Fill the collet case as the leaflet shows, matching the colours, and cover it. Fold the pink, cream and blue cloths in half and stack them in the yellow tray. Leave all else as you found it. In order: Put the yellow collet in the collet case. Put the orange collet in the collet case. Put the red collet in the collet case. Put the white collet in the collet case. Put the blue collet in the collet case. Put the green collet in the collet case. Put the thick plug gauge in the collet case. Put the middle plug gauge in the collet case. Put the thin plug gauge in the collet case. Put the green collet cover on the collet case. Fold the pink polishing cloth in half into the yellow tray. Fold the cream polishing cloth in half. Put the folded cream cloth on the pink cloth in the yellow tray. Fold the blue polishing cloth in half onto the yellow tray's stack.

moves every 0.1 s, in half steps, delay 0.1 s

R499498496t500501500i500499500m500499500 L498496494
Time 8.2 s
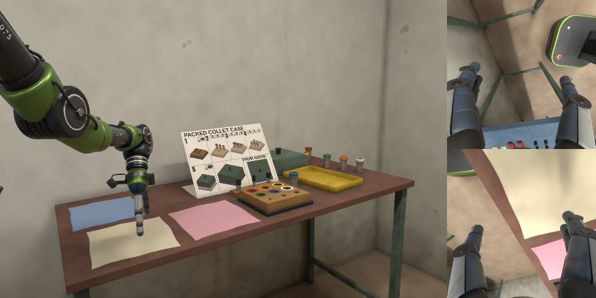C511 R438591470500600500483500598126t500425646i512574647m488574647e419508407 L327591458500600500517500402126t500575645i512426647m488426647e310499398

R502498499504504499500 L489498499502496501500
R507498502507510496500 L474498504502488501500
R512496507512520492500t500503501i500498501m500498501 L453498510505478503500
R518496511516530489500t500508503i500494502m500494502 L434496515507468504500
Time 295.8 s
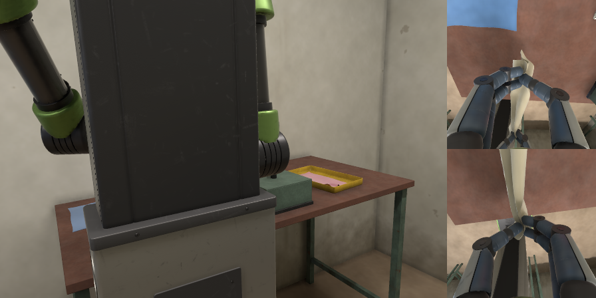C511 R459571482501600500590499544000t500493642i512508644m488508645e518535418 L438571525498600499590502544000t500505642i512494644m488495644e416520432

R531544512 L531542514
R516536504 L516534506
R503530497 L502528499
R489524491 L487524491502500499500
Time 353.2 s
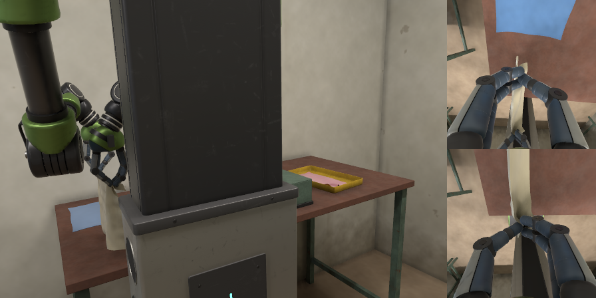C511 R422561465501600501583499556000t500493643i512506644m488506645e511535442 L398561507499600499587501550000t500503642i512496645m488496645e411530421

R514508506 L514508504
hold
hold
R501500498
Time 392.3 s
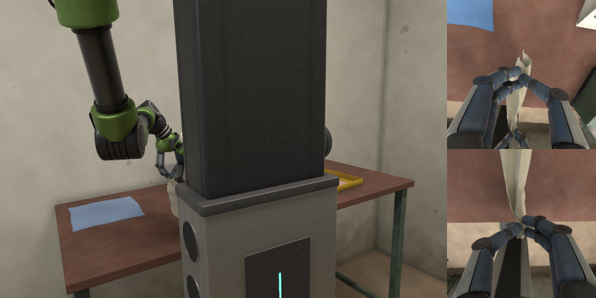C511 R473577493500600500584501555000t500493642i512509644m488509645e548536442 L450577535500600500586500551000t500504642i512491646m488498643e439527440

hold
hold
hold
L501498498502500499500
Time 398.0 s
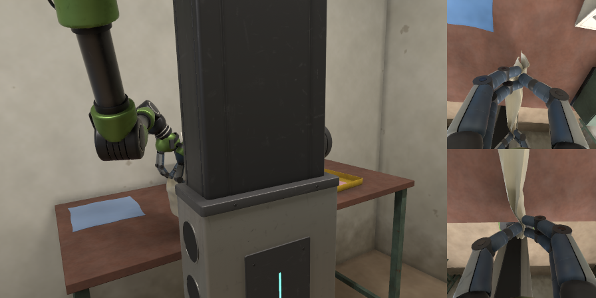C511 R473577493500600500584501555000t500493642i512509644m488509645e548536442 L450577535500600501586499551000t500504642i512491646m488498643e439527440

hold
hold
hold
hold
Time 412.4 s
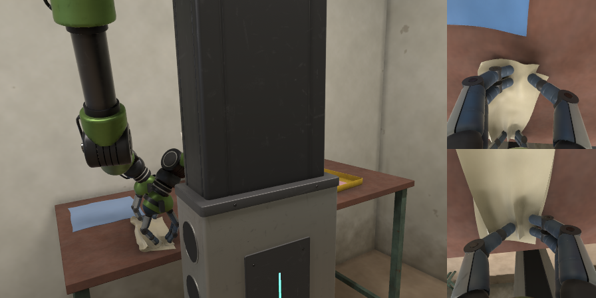C511 R449612480502600501589498546020t500483643i512519645m488519645e539536450 L430612524498600501588502547020t500518643i512480645m488480645e434529435

R507502502t500502500i500497500 L507500502i500504500m500504500
Rt500503500i500497500m500496500 L506500500t500497500i500504500m500504500
R507502502i500497500 L506502500t500497500m500504500
Rt500503500i500497500m500497500 L506502500i500503499m500504499
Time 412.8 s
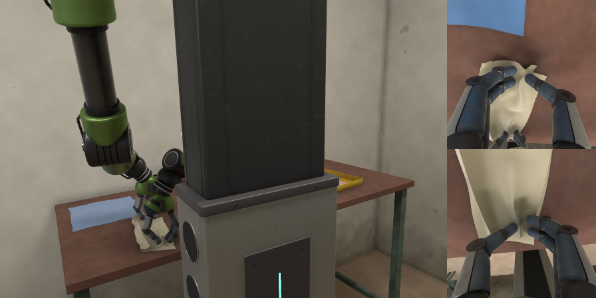C511 R450612481502600501589498546013t500486643i512516645m488516645e539536450 L431612524498600501588502547012t500514643i512485645m488484645e434529435

R507504502t500503500i500497500m500497500 L507502502t500497499i500503499m500504499
Rm500497500 L507502502i500503499m500504499
R507502502t500503500i500497500m500497500 L507500502t500498500i500503500
Rm500497500 L507500502
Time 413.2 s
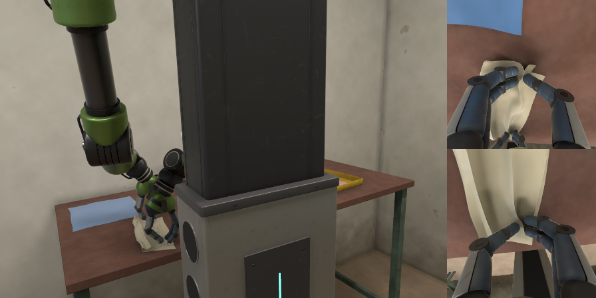C511 R451612481502600501589498546007t500489643i512513644m488513644e540536450 L432612525498600501588502547007t500511642i512487644m488487645e434529436

R507504502t500502499i500498500 L505502503m500503500
Rt500503499i500498500m500497500 L505502503t500498500i500502500m500503500
R506502500 Li500503500m500503500
R506502500 L504500501
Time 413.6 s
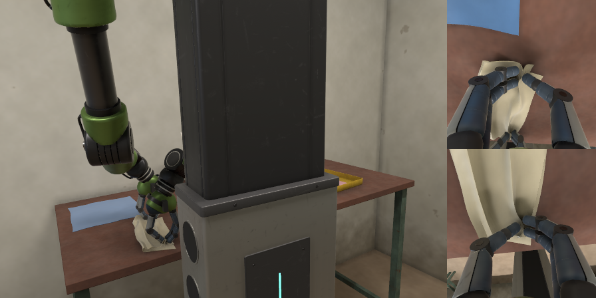C511 R451612481502600501589498546003t500490643i512510644m488510644e540536449 L432612525498600501588502547004t500509643i512488645m488489645e434529436

R504504501i500498500 L504502501t500498500i500503500m500503500
R504504501t500503499 L504502501i500503500
Li500503499m500503499
Rm500499500 Lt500498499i500503499m500504499
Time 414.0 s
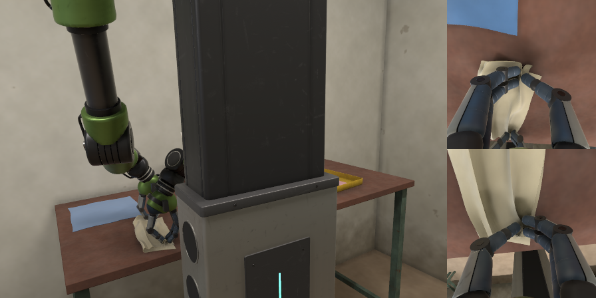C511 R452612482502600501589498546002t500490643i512510644m488509644e540536449 L433612525498600501588502547001t500508643i512490645m488490645e435529436

Rt500504499 Lt500498499i500503499
L502500499
hold
Ri500498500m500498500
hold
Rt500508497i500495499m500495499 Lt500494497i500505498m500506498
R504502499t500512495i500492497m500492497 Lt500490496i500508497m500509497
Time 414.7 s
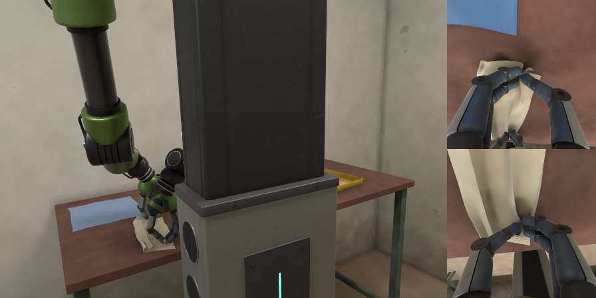C511 R452612482502600501589498546002t500490643i512509645m488509645e540536449 L433612525498600501588502547000t500507642i512492644m488491645e435529436

Ri500492497
R504502499t500512495i500491497m500493497 L501498498t500490496m500509497
Rm500493497 Lt500490495i500508497
hold
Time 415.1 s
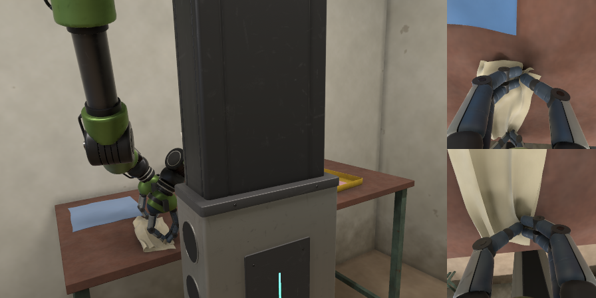C511 R452612482502600501589498546000t500494642i512507644m488506644e540536449 L433612525498600501588502547000t500506643i512492644m488492645e435529436

Ri500492497 Lm500510496
Rm500492497
hold
Li500509497
hold
R503500497 L500496500
R503496497 L500492500
R501490498t500510496 L500488500t500489495
R502486499i500492497 L500484500
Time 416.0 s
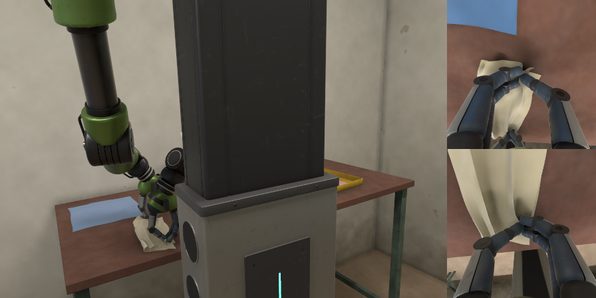C511 R452611482502600501589498546000t500495642i512506645m488507644e541536449 L433611525498600501588502547000t500506643i512493645m488492645e435529436

R502480499m500491497 L502478499
R501476498t500509496i500493497 L501474498
R501470498i500493497m500490496 L501470498i500509496
R501466498t500509495 L501466498
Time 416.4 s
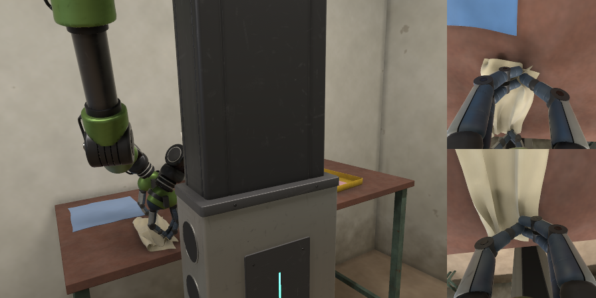C511 R452608482502600501589498546000t500496642i512504644m488507645e541536449 L433608525498600501588501547000t500506642i512493645m488493645e435529435

R499460498t500510495 L499462498
R499458498 L499458498
R499454498 L499454498
R502450499m500490496 L502450499
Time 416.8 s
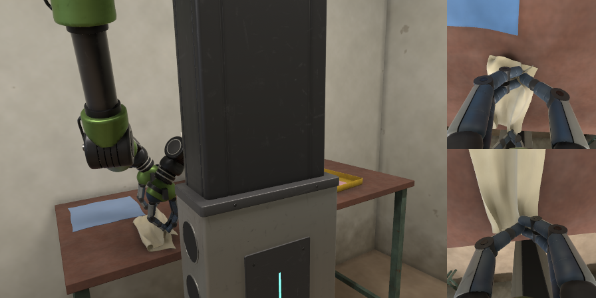C511 R452602482502600501589498546000t500497642i512504644m488507645e542536448 L433602525498600501588501547000t500506642i512493645m488493645e435530433

R502446499 L502444499
R504442499 L502440499
R504438501i500493497 L502438499
R504438501 L504438501
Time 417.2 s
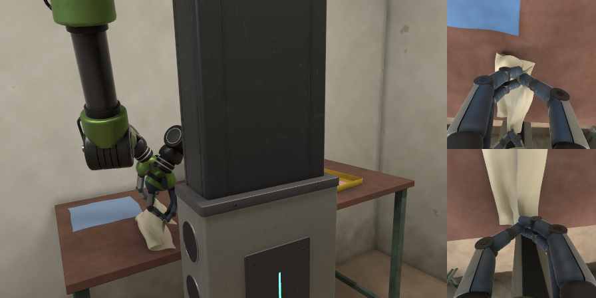C511 R452593482502600501589498546000t500497642i512504644m488506645e543536448 L433593526498600501588501547000t500506642i512493645m488493645e435530432

R505436503 L505436503
R505436503 L505436503
R507436504500498500500 L506436505
R507436504 L506436505
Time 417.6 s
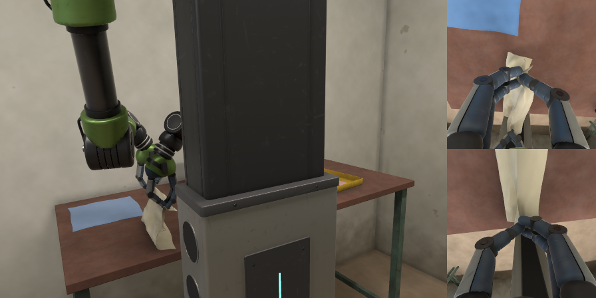C511 R453583483502600501589498546000t500497642i512504644m488506645e543536448 L434583526498600501588501547000t500506642i512493645m488493645e436530432

R508438506 L506436505
R510436505 L506436505499502498500
R510438505 L506436507
R510436505499500502500 L508436506
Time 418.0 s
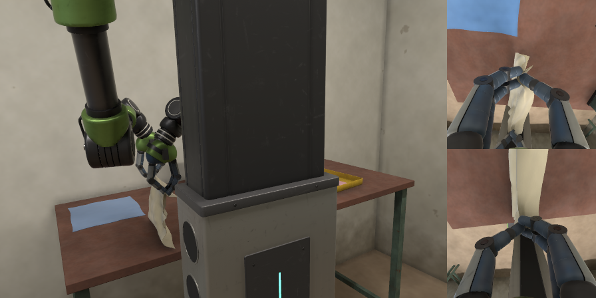C511 R454573484501600501588498547000t500497642i512504644m488506645e542536448 L434573527498600501589501546000t500506642i512493645m488493645e435530434

R510436507497500505500 L508436506499500498500
R510436507496498507500 L508436506501500496500
R512436507495498510500 L506436507502500493500
R512438507493498512500 L506436507502500493500
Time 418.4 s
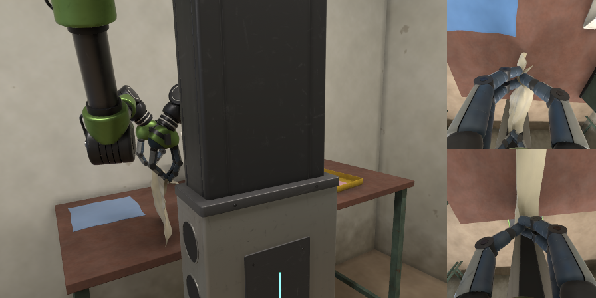C511 R456563485498600499588502547000t500497642i512504644m488506645e541536449 L436563528500600501589500546000t500506642i512493645m488493645e435528437

R512438507491500513500 L506436507502500493500
R513438509492500515500 L506436507504502493500
R512436507492500515500 L506436507503502491500
R510436507492498517500 L506436505503502491500
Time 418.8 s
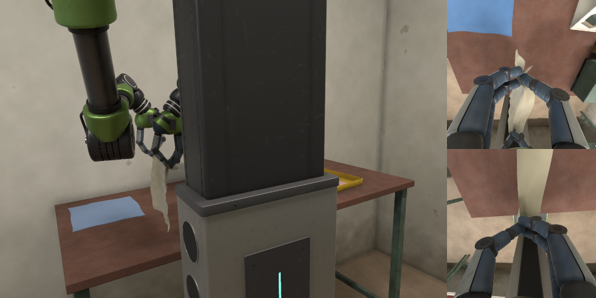C511 R457553487490599495588511547000t500497642i512504644m488506645e540536450 L437553530504600503589495546000t500506642i512493645m488493645e434527440

R510438507491498517500 L506436505503500491500
R510438507491498517500 L506436505503500491500
R510438505490500515500 L506436505505500490500
R509436503492500515500 L505436503503500491500
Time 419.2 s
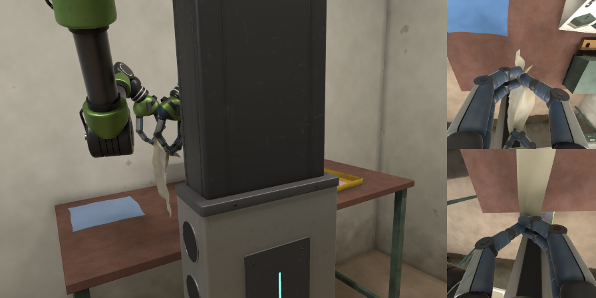C511 R459543488481598490586522547000t500497642i512504644m488506645e539536451 L438542531509599505589489545000t500506642i512493645m488493645e433525443

R509438503491500513500 L505436503504500493500
R507440502493500512500 L502438501502500493500
R505444503495500510500 L502444501503500495500
R504450501496500507500 L502448499503500495500
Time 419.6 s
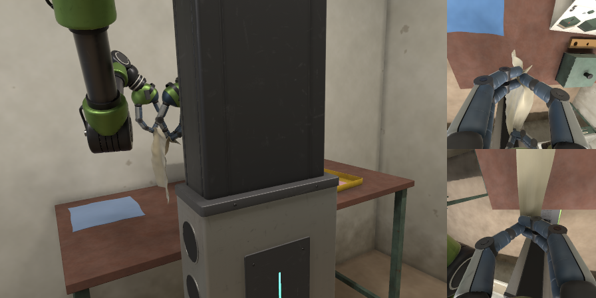C511 R460533489473595486584530546000t500497642i512504644m488506645e537536453 L438533532514599507588485545000t500506642i512493645m488493645e432523446

R504456499497498505500 L502454499
R504462499 L502460499
R501468498499500502500 L501468498
R501474498 L501474498
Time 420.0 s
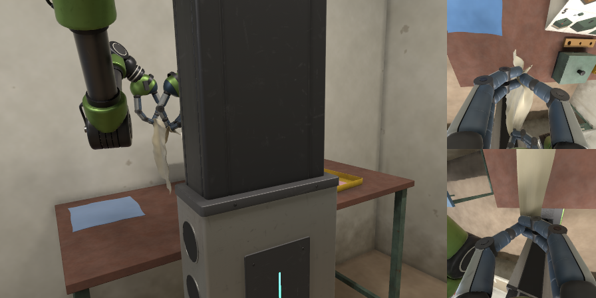C511 R460526489471594484582533546000t500497642i512504644m488506645e534536456 L438525532515598508588483545000t500506642i512493645m488493645e431522449

R501480498 L501482498
hold
L499494498
hold
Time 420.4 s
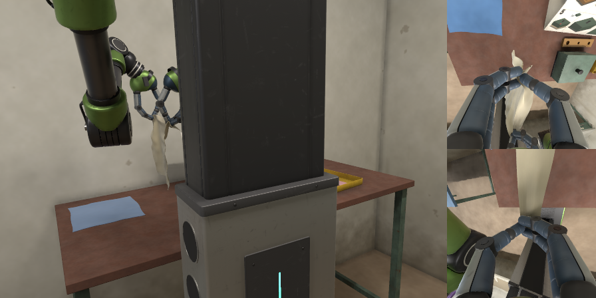C511 R460523489470594484583534545000t500497642i512504644m488506645e533535458 L438523532515598508588483545000t500506642i512493645m488493645e430521451

hold
L501498498
hold
hold
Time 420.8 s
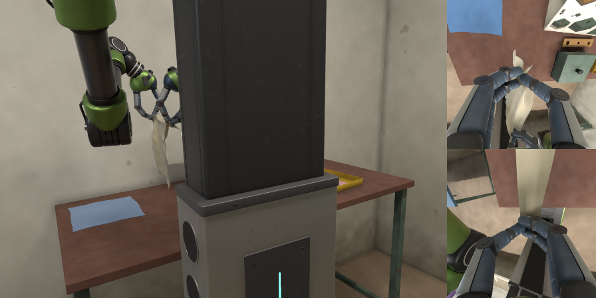C511 R460523489470594484582534545000t500497642i512504644m488506645e533535458 L438523532515598508588483545000t500506642i512493645m488493645e430520451

R499498496 L503498497
hold
hold
hold
R501500498
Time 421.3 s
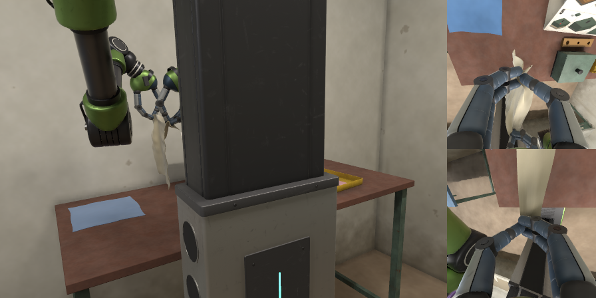C511 R460523489470594484582534545000t500497642i512504644m488506645e533535458 L439522532515598508588483545000t500506642i512493645m488493645e430521451

hold
hold
B500499500
B500495501
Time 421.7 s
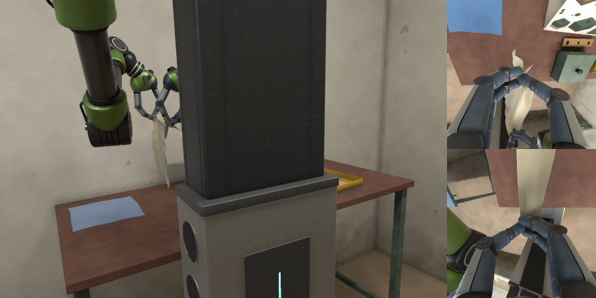C511 R460523489470594484582534545000t500497642i512504644m488506645e533535458 L439522532515598508588483545000t500506642i512493645m488493645e430521451

B501490501
B501485501
B501479502
B502473503
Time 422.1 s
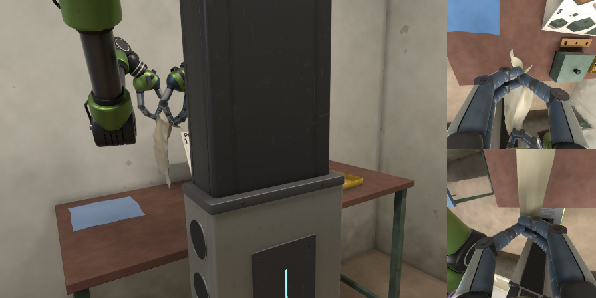C511 R463523491470594484582534545000t500497642i512504644m488506645e536535460 L442523534516598508588482545000t500506642i512493645m488493645e433521453

B503469503
B503464503
B503460503
B503455504
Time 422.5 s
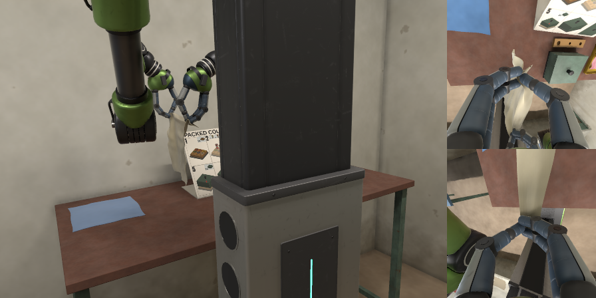C511 R475523498470594483582534546000t500497642i512504644m488506645e547535467 L453522541515598508587482546000t500506643i512493645m488493645e444521459

B503451504
B504447505
B504444505
B504441505
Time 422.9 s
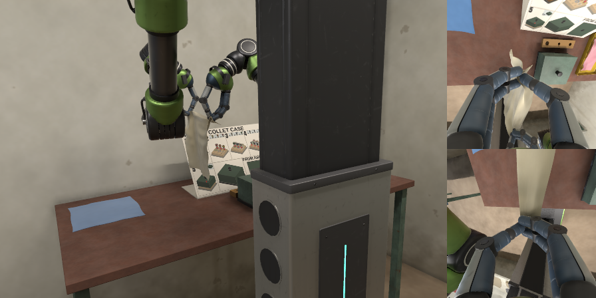C511 R493523508471594483581534547000t500497642i512504644m488506645e564535478 L470522551515598509587482547000t500506643i512493645m488493645e462521468

B505438506
B505436506
B505434506
B505432506
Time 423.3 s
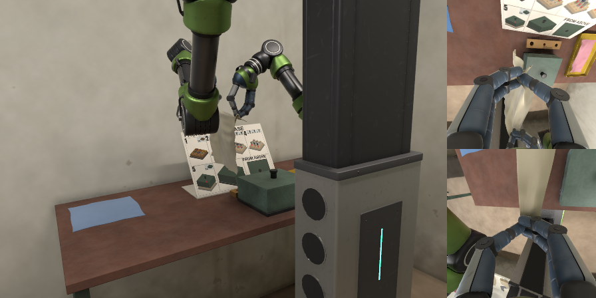C511 R514523522471594482581534549000t500497642i512504644m488506645e585535493 L491523565515598509586483548000t500506643i512493645m488493645e483521481

B505430506
B505430506
B505430506
B505430506
